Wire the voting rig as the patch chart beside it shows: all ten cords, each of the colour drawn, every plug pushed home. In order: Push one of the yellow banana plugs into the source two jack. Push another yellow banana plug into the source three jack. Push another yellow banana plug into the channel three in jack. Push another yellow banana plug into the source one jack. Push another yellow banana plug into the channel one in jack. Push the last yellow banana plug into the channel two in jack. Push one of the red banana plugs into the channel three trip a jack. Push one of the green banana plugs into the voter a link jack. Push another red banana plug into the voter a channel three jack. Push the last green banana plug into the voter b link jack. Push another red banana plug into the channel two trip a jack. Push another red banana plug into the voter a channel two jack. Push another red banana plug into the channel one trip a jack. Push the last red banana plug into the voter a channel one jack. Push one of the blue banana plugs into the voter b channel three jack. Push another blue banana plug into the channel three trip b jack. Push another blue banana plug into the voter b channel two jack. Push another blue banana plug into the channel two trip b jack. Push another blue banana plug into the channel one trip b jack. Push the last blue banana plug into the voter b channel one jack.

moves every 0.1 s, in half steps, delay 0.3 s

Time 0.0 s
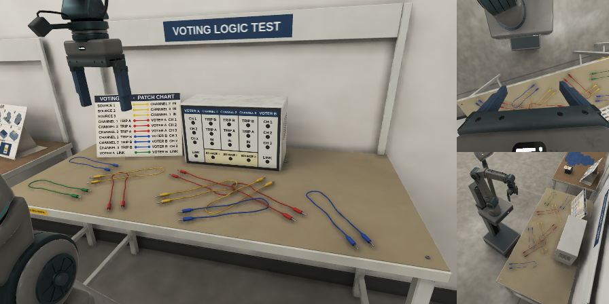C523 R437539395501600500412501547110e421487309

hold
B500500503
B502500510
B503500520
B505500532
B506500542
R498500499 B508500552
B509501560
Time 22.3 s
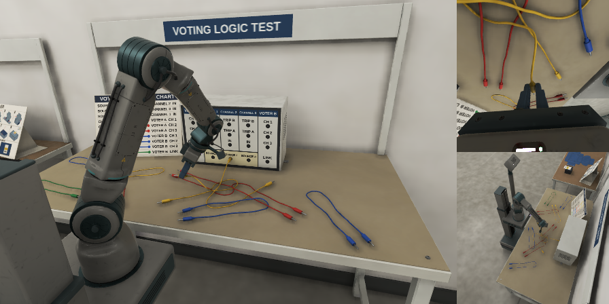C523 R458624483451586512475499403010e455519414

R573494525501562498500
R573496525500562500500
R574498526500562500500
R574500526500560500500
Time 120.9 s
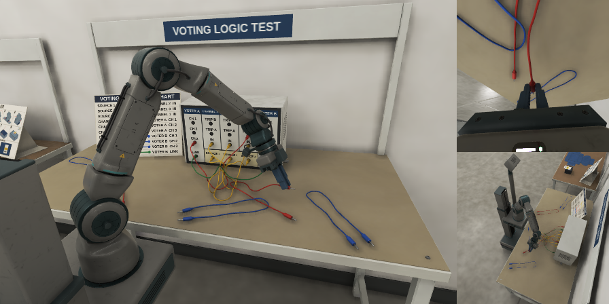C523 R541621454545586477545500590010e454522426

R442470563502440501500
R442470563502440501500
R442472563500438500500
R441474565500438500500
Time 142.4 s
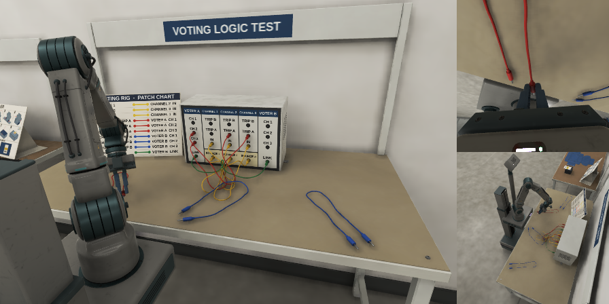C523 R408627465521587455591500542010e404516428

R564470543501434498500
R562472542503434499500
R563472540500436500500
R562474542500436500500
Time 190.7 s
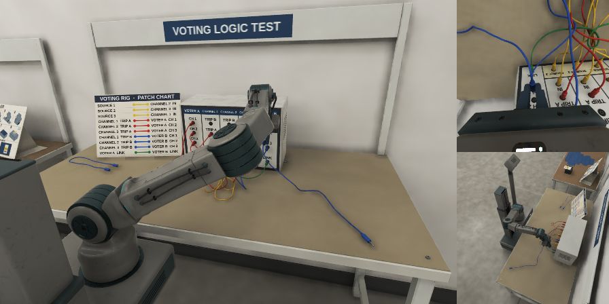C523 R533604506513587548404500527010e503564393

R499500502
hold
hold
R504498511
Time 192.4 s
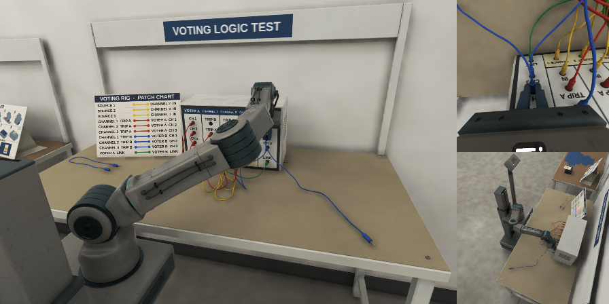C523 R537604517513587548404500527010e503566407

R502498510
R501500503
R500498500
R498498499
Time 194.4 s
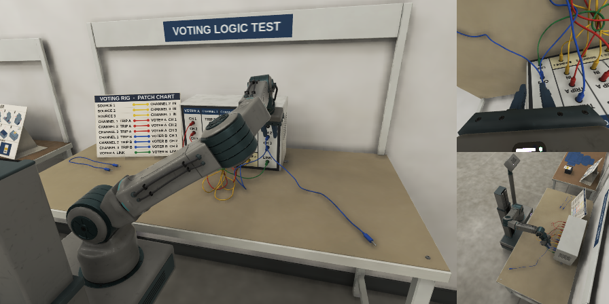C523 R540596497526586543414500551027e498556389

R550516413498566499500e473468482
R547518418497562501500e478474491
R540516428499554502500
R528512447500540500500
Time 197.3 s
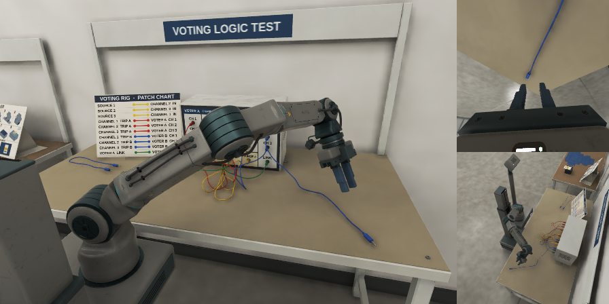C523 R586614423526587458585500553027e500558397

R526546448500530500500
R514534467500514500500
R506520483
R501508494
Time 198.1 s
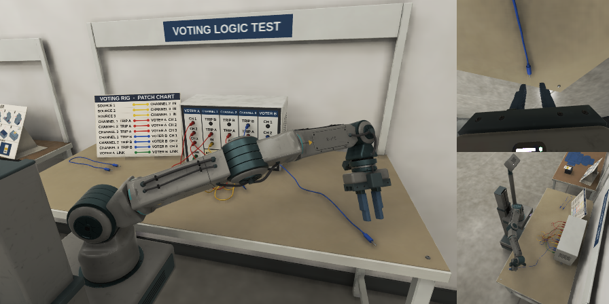C523 R594625408510587451598500521027e507575402

R496532496500502500500
R493546492
R492548494500502500500
R492546494
R496540496500502500500
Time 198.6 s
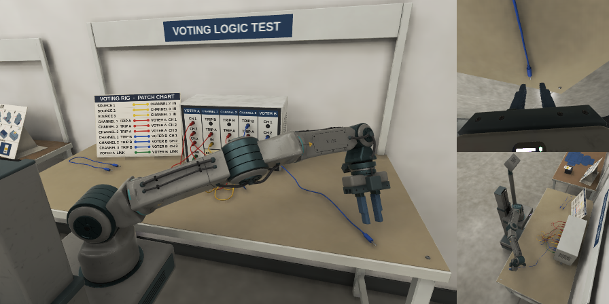C523 R594629408510587451598500521027e507576400

R499530497
R499522497
R498512499
hold
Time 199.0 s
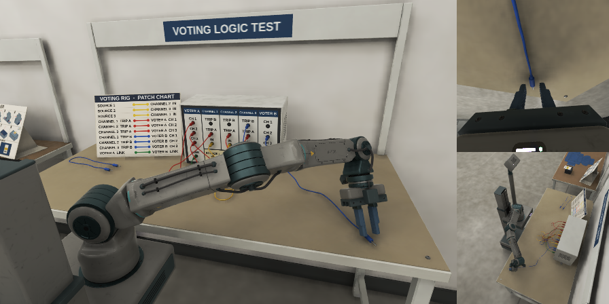C523 R593638406510586451598500520027e508578398

R500506500
hold
hold
R500506500500500500473
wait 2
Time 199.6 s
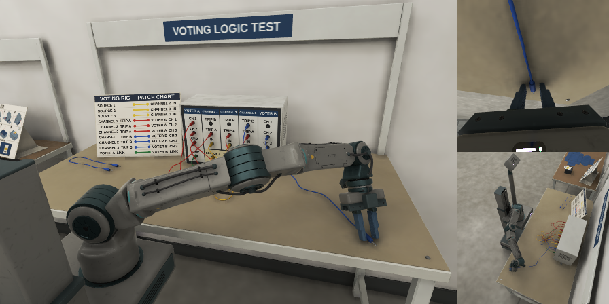C523 R593640406510586451598500520027e508578397

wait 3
R500502500
R499480502
R497454505500498500500
R486428520500488500500
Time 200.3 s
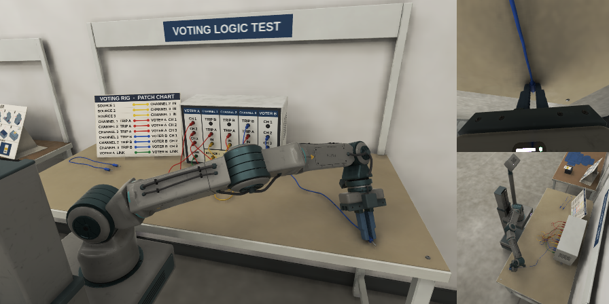C523 R593640406510586450598500520010e508578397

R469424536500476500500
R449432553500460500500
R433446567500450500500
R422458575502442501500
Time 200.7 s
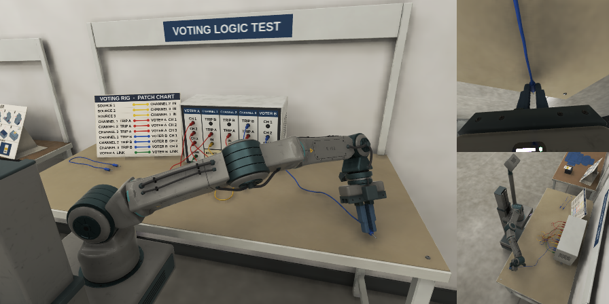C523 R591630409513586451597500525010e505569396

R420464581502440501500
R420464581501438503500
R419464582499436502500
R419464582500436500500
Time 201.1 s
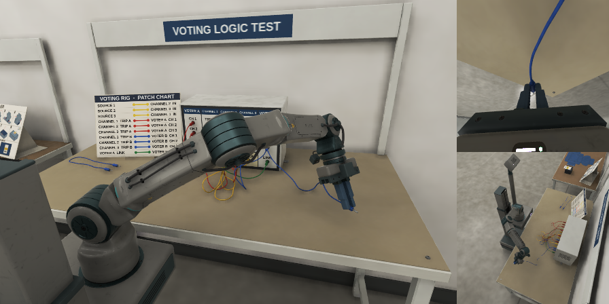C523 R578620422529586459582500557010e495551388

R419464582502436501500
R419464582502438501500
R419466582502438501500
R418468584500436500500
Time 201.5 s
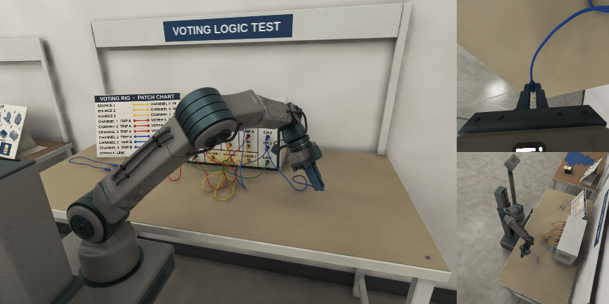C523 R561613438544586474550500586010e485540383

R418468584500434500500
R418470584502436501500e486494479
R418470584502436501500e496502480
R418472584502436501500e505510485
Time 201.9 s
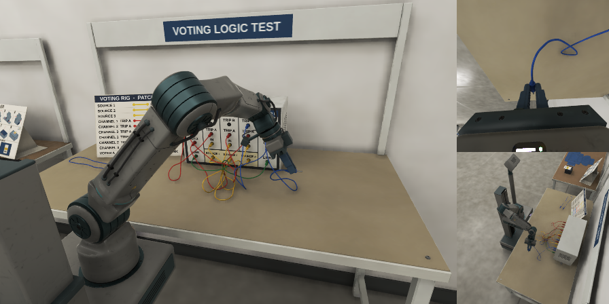C523 R544606454551586495509501600010e477534380

R417472586500434500500e513514493
R415474585500434500500e521520497
R415474585502436501500e529524505
R415474585501436503500e534528512
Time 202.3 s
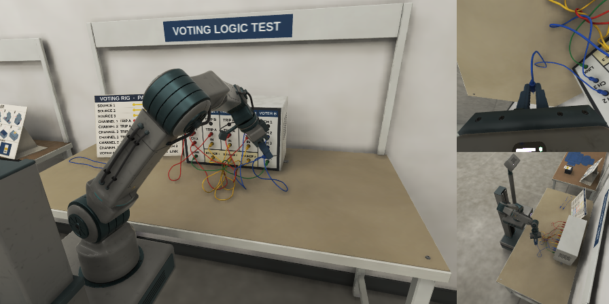C523 R528601471548586517465501594010e477535377

R416474583502436501500e539530521
R416476583502436501500e542532532
R420478585502438501500e545534545
R435484586500446500500e541534561
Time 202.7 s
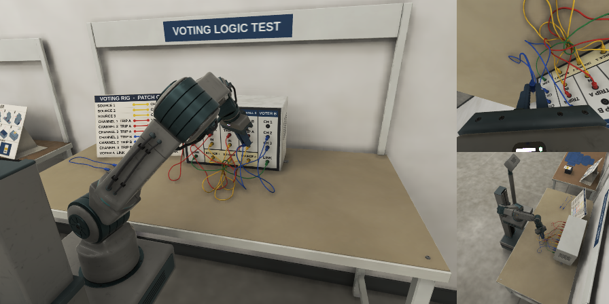C523 R510595488535586536428501569010e483540380

R453492586500456500500
R481502580500474500500
R501508570502488501500
R508510546
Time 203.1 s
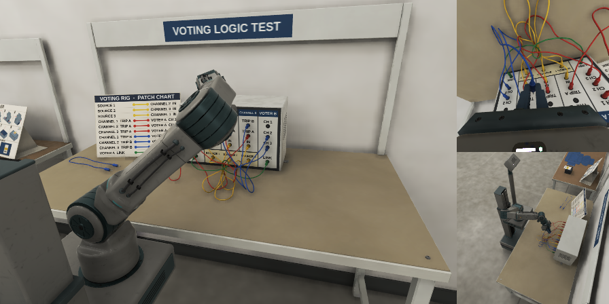C523 R495591504518586547406500535010e491546391

R506506523
R503500508
R503500504
hold
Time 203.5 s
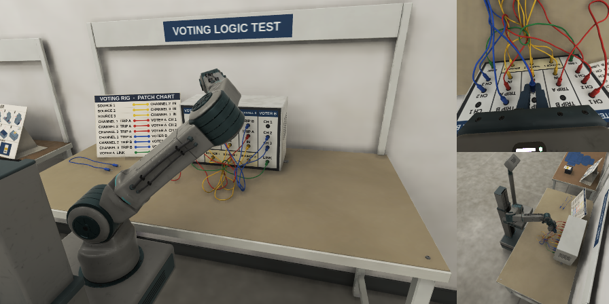C523 R495593517513586549404500527010e493548401

hold
hold
R505498513
R508498524
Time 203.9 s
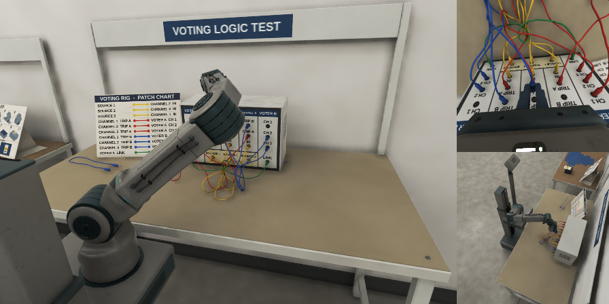C523 R495593517514586549404500527010e493548401

R511498532e506510532
R509498531501500498500e505512530
R509500527e505510525
R506502523e501506521
R505500521e502504519
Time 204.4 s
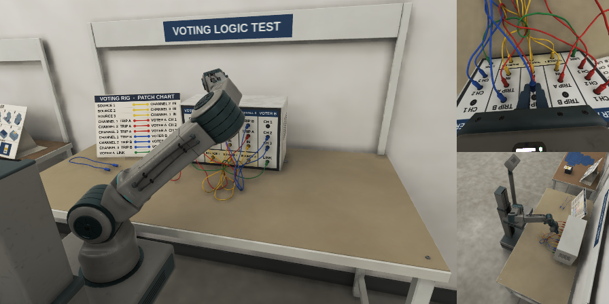C523 R497593522514586549404500527010e494550407

R505500521e501504521
R508500524e500504522
R509500527e500506522
R508500524e499506520
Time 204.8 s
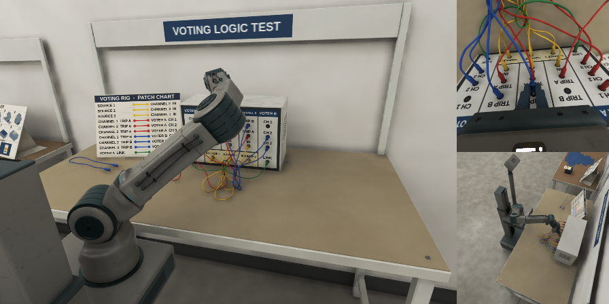C523 R498593526514586549404500527010e494551411

R510500525e501504516
Re500504509
hold
R504500509505500498500
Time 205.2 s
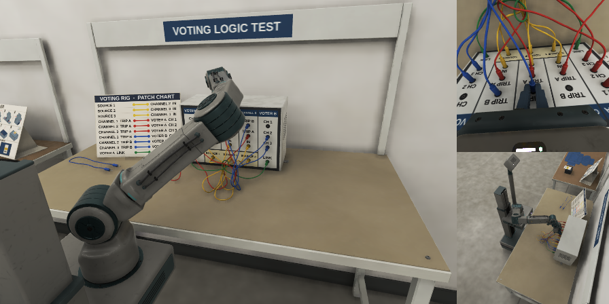C523 R498593529514587548404500527010e494552414

R502500501
R501500498
R501500498
hold
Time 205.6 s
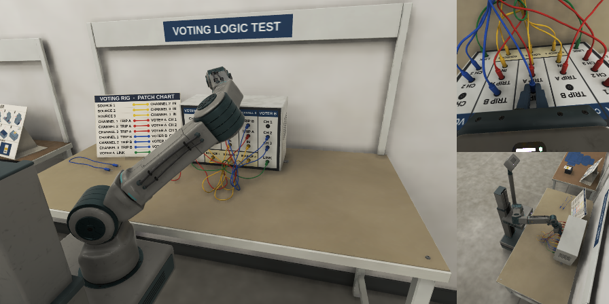C523 R498593529514587548404500527010e494552414

hold
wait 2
R501500498
hold
hold
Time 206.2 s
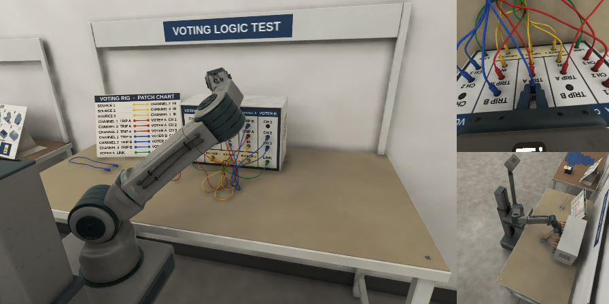C523 R498593529514586549404500527010e494551413

R501500498500500500517
hold
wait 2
R496490489
R492474471
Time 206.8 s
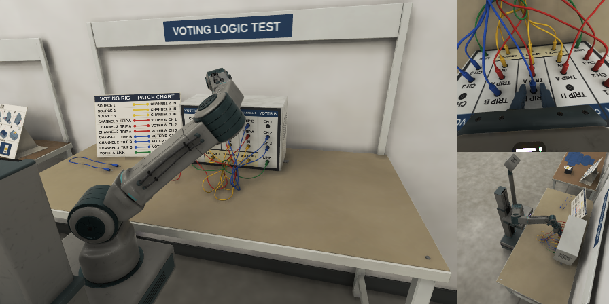C523 R499593529514586549404500527027e494552412

R479458452
R465450436500504500500
R445456430497508501500
R426468430497512501500e463454439
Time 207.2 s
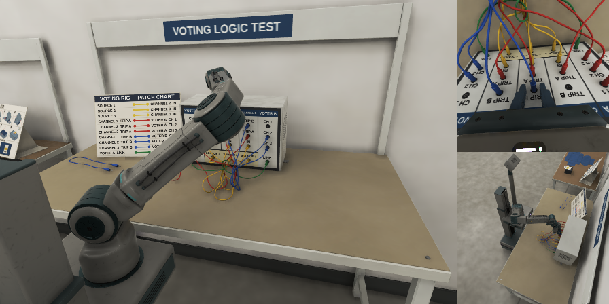C523 R498590525514586549404500527027e493549408

R412482434497516501500e458454446
R405488435499518502500e450454448
R401492438497520501500e444452456
R396496444497522501500e440452468
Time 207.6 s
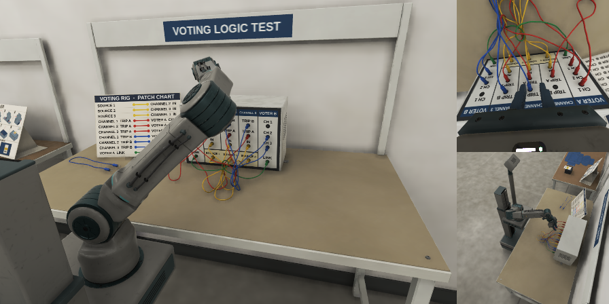C523 R486582512517586548406500533027e486540395

R394502456497526501500e434448485
R389508472499530502500e425444507
R390516492497534501500e411438532
R391526513497538501500e393434558
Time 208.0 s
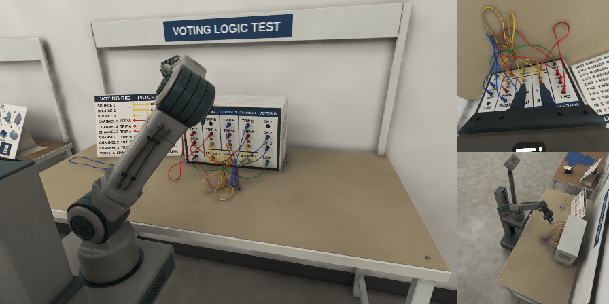C523 R467581500524586545411500546027e474530388

R398532530499540502500e371436575
R408536541499540502500e348444581
R422534544500536500500e332458573
R444524537500526500500e341474550
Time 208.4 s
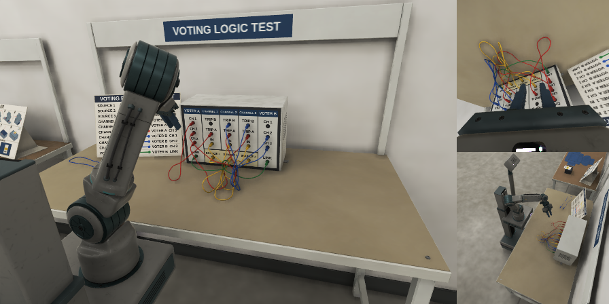C523 R445584499533587537425501566027e452517398

R462514523500518500500e333488526
R473510518502514501500e330502518
R471512522502514501500e352514525
R468514524502514501500
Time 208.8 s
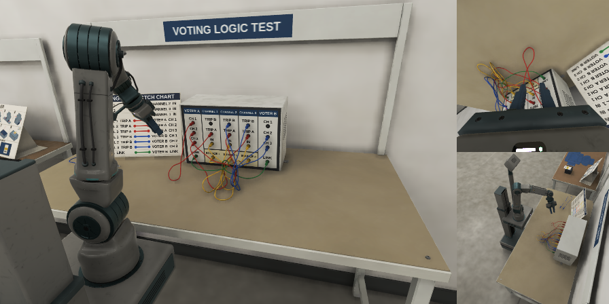C523 R431590506541587528442501581027e419511408

R461518530500520500500
R437528542500530500500
R415538554500538500500
R409544557500542500500
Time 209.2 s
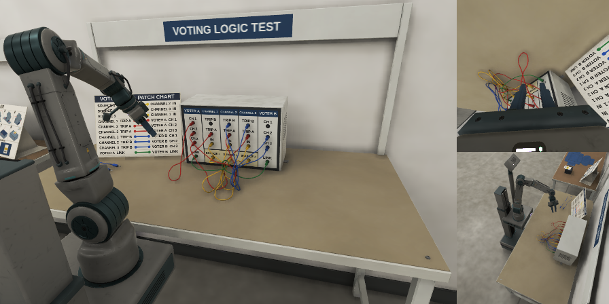C523 R425593510543587525451500587027e393514413

R412542557500542500500
R410542556500542500500
R409542557499542502500
R412540557499542502500
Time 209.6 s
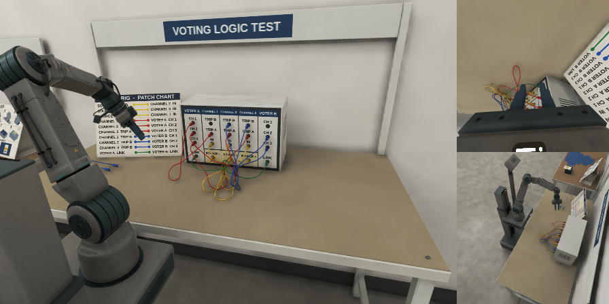C523 R409600520549586512475500597027e370528430

R411540558500542500500
R409540557500542500500
R412540557500542500500
R421538552500538500500
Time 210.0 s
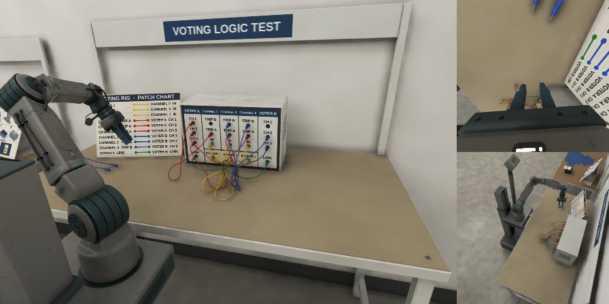C523 R390608531550587497505501600027e360547448

R430540546502536501500
R450548533501530503500
R471552522499524502500
R491538509
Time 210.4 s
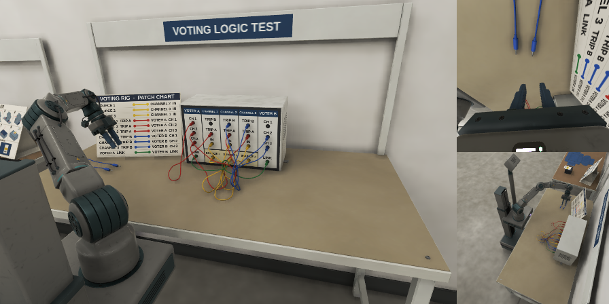C523 R373617542548586483532500595027e362568467

R500520500
R504504497502500501500
R503502499
hold
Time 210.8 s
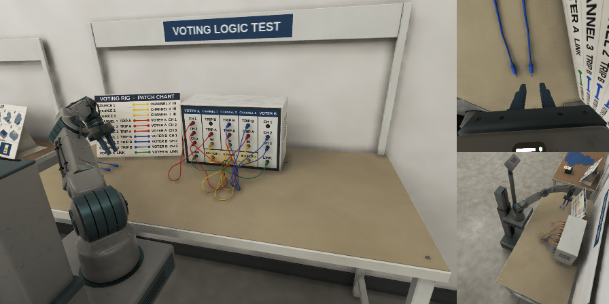C523 R367626545545586477545501589027e366578474

hold
hold
hold
hold
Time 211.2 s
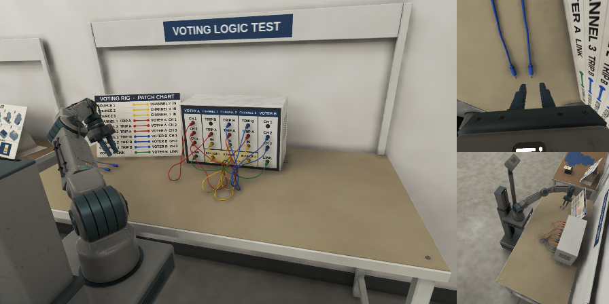C523 R368626545545587477545500589027e365577474

R501514498
R502530496501502498500
R503544495501504498500
R503546495
R502544496
R501538498
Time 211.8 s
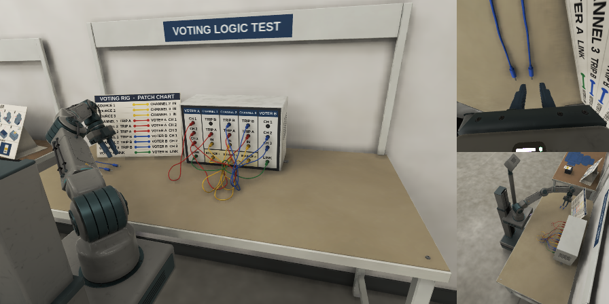C523 R368630545545586477545500589027e363578473

R503530499502502501500
R503522499
R501512498
hold
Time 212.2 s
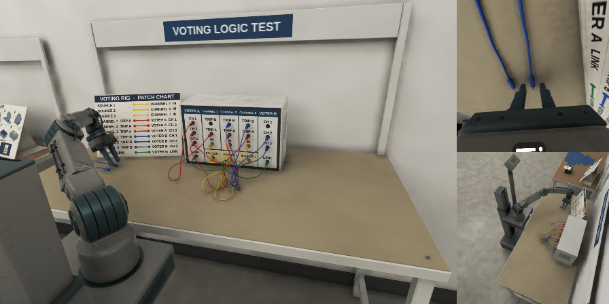C523 R368639544545586477546500589027e362580472

hold
R500508500499500502473
hold
R502506501500500500500
R502508501
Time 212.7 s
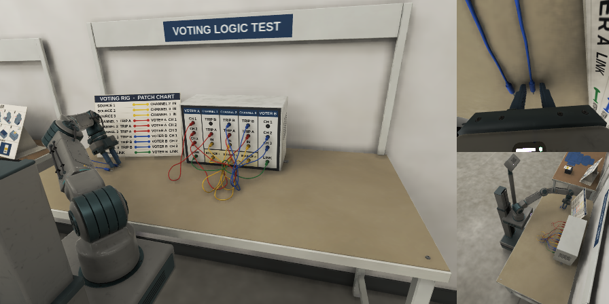C523 R369640544545587477547499588027e361580472

R502494501
R501468503
R507438499500494500500e500472491
R521416493500486500500e493450474
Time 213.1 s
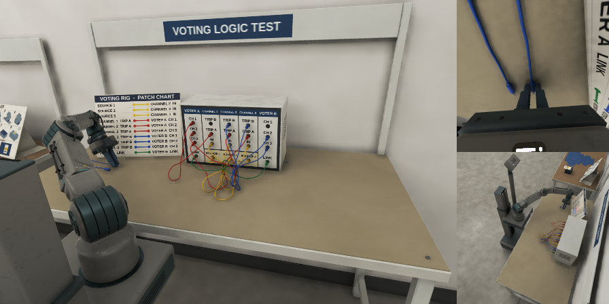C523 R368640544544587477547499588010e362580472

R544412484500476500500
R566416479500468500500
R583422472501460498500
R591426469501456498500
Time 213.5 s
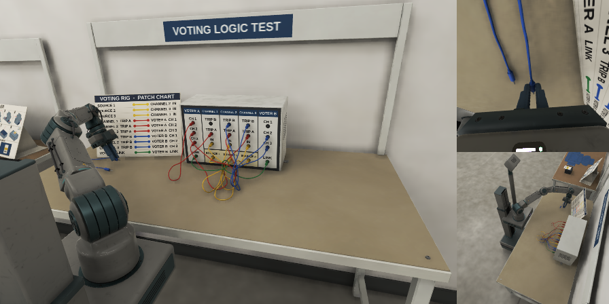C523 R371628543545587480542500591010e361571467

R594430468501454498500
R596430469501454498500
R597432468501454498500
R597436466501452498500
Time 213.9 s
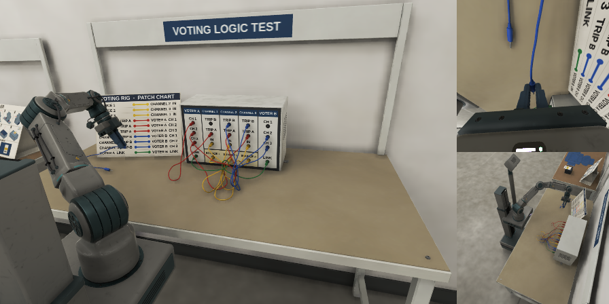C523 R387613538549587493515500599010e361550453

R599442467501452498500
R602448466501450498500
R605454465501450498500
R607462464500450500500
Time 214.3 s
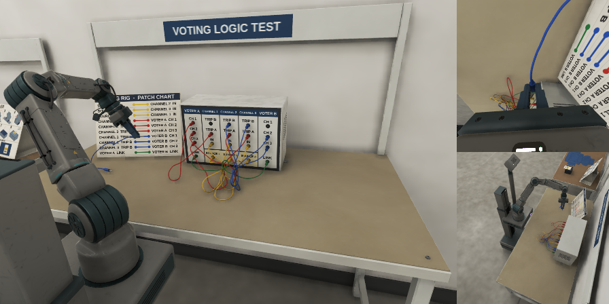C523 R407600532549587509482500598010e371532438

R607470464500448500500
R607478464501448498500
R608486462501448498500
R610492463501448498500
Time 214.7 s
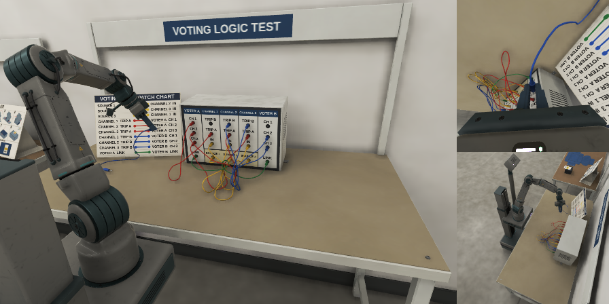C523 R428591525543586526450500586010e391517424

R609498465500448500500
R604500467500450500500
R596502474501452498500
R588504490501458498500
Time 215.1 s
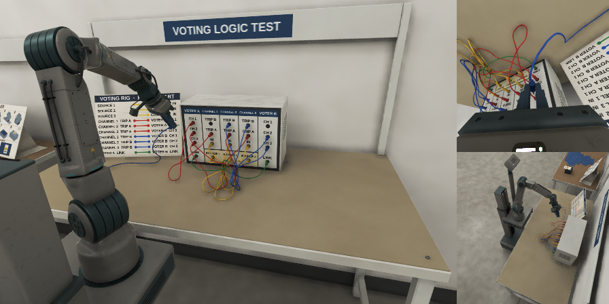C523 R450589518532586540422500562010e413511412

R581508507501464498500
R562510533501476498500
R541514547501488498500
R517512542
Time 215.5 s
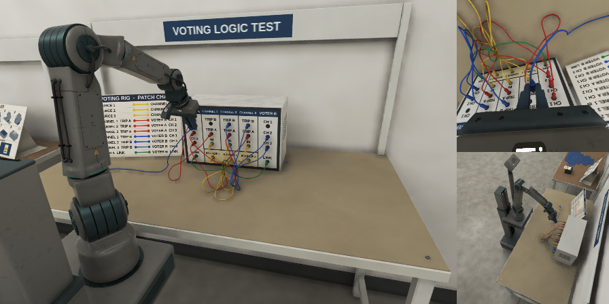C523 R468590514518586548407499536010e416512416

R507506526
R503500508
R501500503
R499500502500498500500
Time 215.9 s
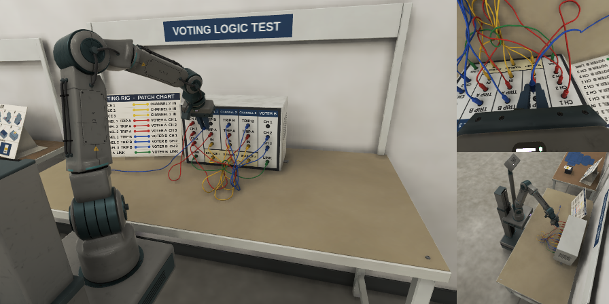C523 R476592522515586549404500528010e415515428

hold
hold
hold
hold
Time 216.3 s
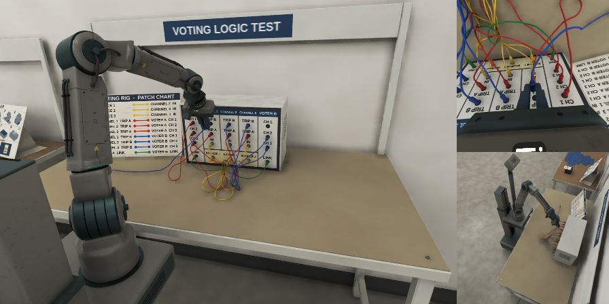C523 R476592523514586549404500527010e415515429

R504500511
R506502523497498501500
R509502531
R507502530
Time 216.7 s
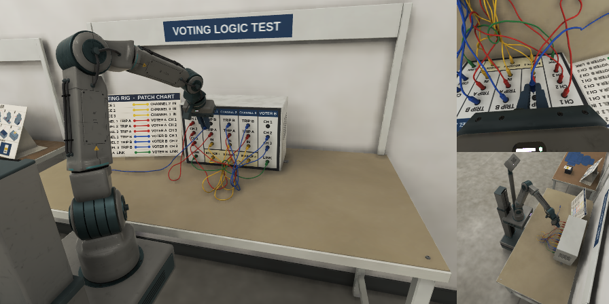C523 R476592523514586549404500527010e415515429

R506502523
R505504521
R507504521
R507500521
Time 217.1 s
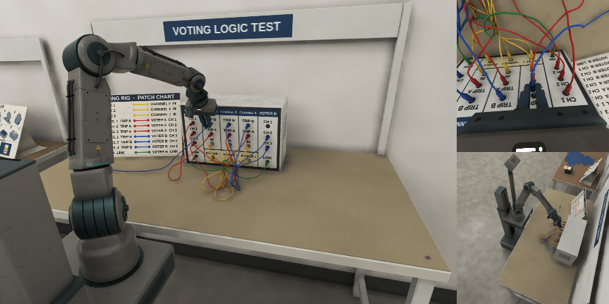C523 R477593529513587548404500527010e415518436

R507498521
R509500527
R508500524503500499500
R507500526
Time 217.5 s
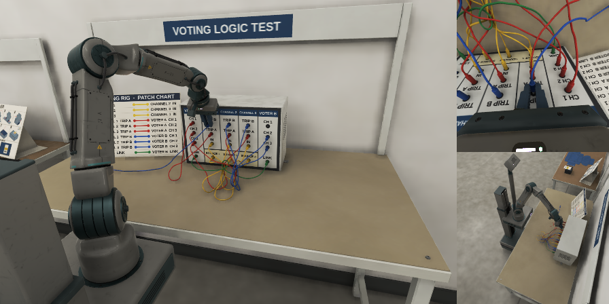C523 R478593532513587548404500526010e415520440

hold
hold
R503500508
R502500501
